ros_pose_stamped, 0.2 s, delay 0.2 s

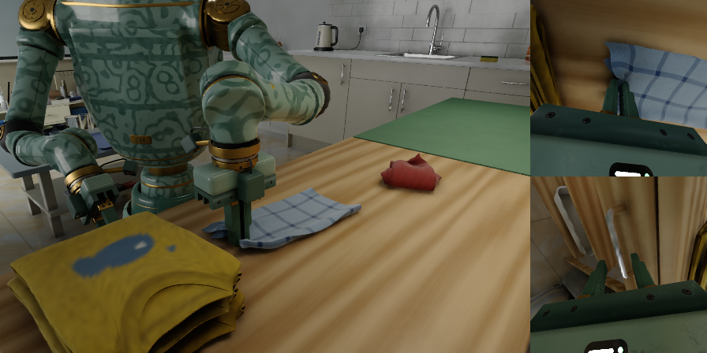R 519 114 717, 42 58 -70, 41 56 71, 40. L 575 350 793, -3 2 -100, -74 67 3, 6. Base. Camera 1030 444 1083, -92 -11 -38, -13 99 1
right_pose: {position: {x: 0.5187, y: 0.1141, z: 0.7171}, orientation: {x: 0.286, y: 0.876, z: 0.368, w: 0.120}}
right_gripper: {position: 0.0402}
left_pose: {position: {x: 0.5747, y: 0.3495, z: 0.7933}, orientation: {x: 0.407, y: -0.913, z: -0.016, w: 0.008}}
left_gripper: {position: 0.0057}
base: {forward: 0.0000, left: 0.0000, turn_left: 0.000}

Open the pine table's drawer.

right_pose: {position: {x: 0.5250, y: 0.1303, z: 0.7033}, orientation: {x: 0.286, y: 0.876, z: 0.368, w: 0.121}}
right_gripper: {position: 0.0002}
left_pose: {position: {x: 0.5738, y: 0.3512, z: 0.7997}, orientation: {x: 0.408, y: -0.913, z: -0.017, w: 0.009}}
left_gripper: {position: 0.0000}
base: {forward: -0.0002, left: 0.0000, turn_left: -0.001}
